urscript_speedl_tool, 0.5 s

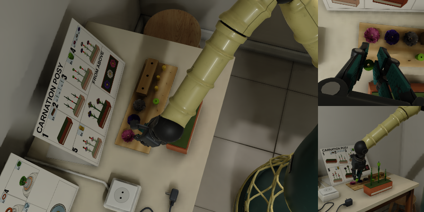R -107 1284 446, -38 90 21, 49 0 87, 20. Base. Camera 1382, -4 92 40, 100 4 0

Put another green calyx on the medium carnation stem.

speedl(in_tool([-0.037, 0.029, -0.210, 0.04, 0.00, -0.11]), a=5)
rq_move(254)
set_base([0.000, 0.000, 0.000])
